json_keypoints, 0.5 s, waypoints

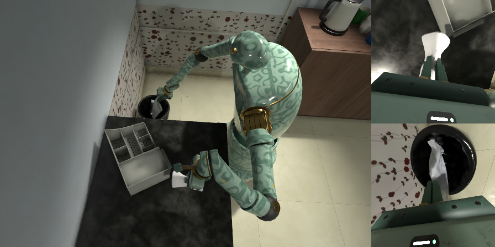R 636 -302 369, 49 4 -87, -87 -6 -49, 2. L 428 455 906, 27 -5 -96, -16 -99 0, 10. Camera 479 744 1795, -3 -52 -86, -100 -4 6
{"right": {"points": [577.2, -306.5, 473.5, 645.1, -301.7, 374.1, 626.3, -302.9, 363.5]}, "left": {"points": [395.2, 461.2, 1021.8, 425.1, 440.5, 906.4, 430.0, 470.2, 906.3]}}

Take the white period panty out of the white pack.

{"right": {"points": [585.5, -307.2, 465.0, 653.2, -302.3, 365.5, 634.9, -303.5, 355.2]}, "left": {"points": [395.1, 461.1, 1021.9, 425.5, 442.8, 906.6, 429.5, 467.9, 906.4]}}
